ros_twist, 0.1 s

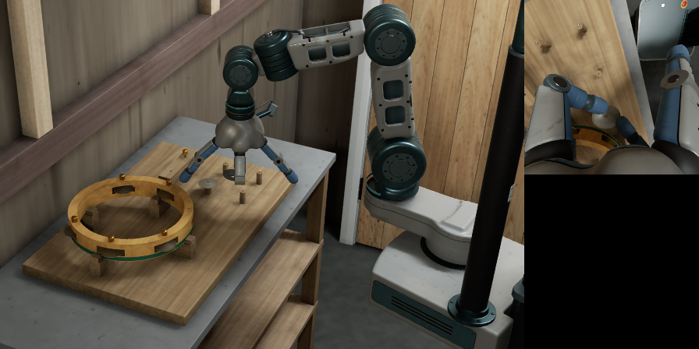R 473 224 961, 0 -1 -100, -68 73 -1, 23, tips 0 -21 128, 114 0 146, 0 22 129, -114 0 146. Camera -557 1405 1928, 54 -66 -52, -76 -65 4

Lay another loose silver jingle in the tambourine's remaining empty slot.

twist: {linear: {x: -0.058, y: 0.203, z: -0.035}, angular: {x: 0.00, y: 0.00, z: 0.00}}
gripper: {position: 0.009}
thumb: {thumb_x: 0.000, thumb_y: 0.000, thumb_z: 0.000}
index: {index_x: 0.000, index_y: 0.000, index_z: 0.000}
middle: {middle_x: 0.000, middle_y: 0.000, middle_z: 0.000}
ring: {ring_x: 0.000, ring_y: 0.000, ring_z: 0.000}
